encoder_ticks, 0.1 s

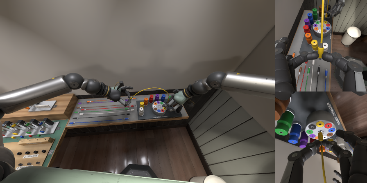R joints 107 54 -123 109 -39 12 -13, 548 -173 982, 16 48 -86, -94 34 1, 1, tips 0 -10 145, 23 41 147, 0 9 147, -23 41 147. L joints 71 63 -78 121 -41 7 158, 508 83 1050, 22 -75 -62, -97 -24 -5, 5, tips 0 11 130, 23 -78 145, 0 -12 131, -23 -77 145. Torso joints 787. Base. Camera 135 7 1514, 69 6 -72, 8 -100 0
3269,2657,643,3285,1607,2188,1899,1,0,-10,145,23,41,147,0,9,147,-23,41,147,2858,2763,1164,3420,1580,2128,3844,5,0,11,130,23,-78,145,0,-12,131,-23,-77,145,787,0,0,2048

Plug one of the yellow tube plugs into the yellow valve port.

3252,2650,644,3268,1616,2202,1896,0,0,1,141,23,41,147,0,-7,139,-23,41,147,2858,2763,1164,3419,1580,2129,3844,0,0,1,122,23,-77,146,0,1,123,-23,-77,145,787,0,0,2048
